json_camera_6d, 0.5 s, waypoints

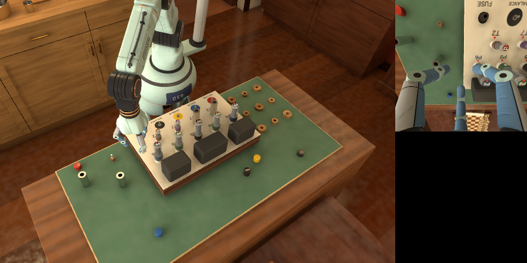R -202 37 1029, -2 64 77, 100 -4 6, 50, tips 0 -33 147, 29 17 146, -29 16 147. Base. Camera 999, 3 -64 -77
{"arm": {"position": [-0.202, 0.037, 1.029], "rotation": [-0.070, -0.771, 0.633, 0.997, -0.040, 0.062], "gripper": 0.050, "thumb": [0.000, -0.033, 0.147], "index": [0.029, 0.017, 0.146], "middle": [-0.029, 0.016, 0.147]}, "base": [0.000, 0.000, 0.000]}

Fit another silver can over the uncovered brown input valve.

{"arm": {"position": [-0.267, 0.128, 1.043], "rotation": [-0.070, -0.766, 0.639, 0.997, -0.036, 0.066], "gripper": 0.051, "thumb": [0.000, -0.034, 0.146], "index": [0.029, 0.017, 0.146], "middle": [-0.030, 0.017, 0.146]}, "base": [0.000, 0.000, 0.000]}
